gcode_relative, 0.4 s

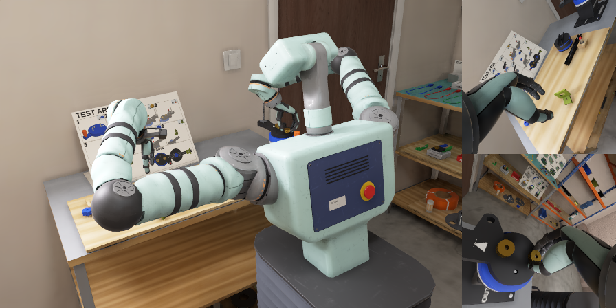R 484 -215 160, 1 0 -100, -45 -89 0, 17, tips 12 24 104, 18 55 105, 3 54 105. L 341 360 229, 0 0 -100, -91 42 0, 32, tips 12 -17 105, 20 -62 106, 6 -62 105. Base. Camera -638 628 692, 80 -43 -41, -49 -87 -5

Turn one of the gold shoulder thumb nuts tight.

T1 G91 G1 X-0.4 Y-0.2 Z0.2 A-0.2 B0.2 C-46.5 S2.3
T1 M100 (thumb) 0.7 -4.8 1.3
T1 M100 (index) -0.4 2.2 1.1
T1 M100 (middle) 0.0 1.2 0.4
T2 G91 G1 X0.0 Y0.0 Z0.0 A0.0 B0.0 C0.0 S32.8
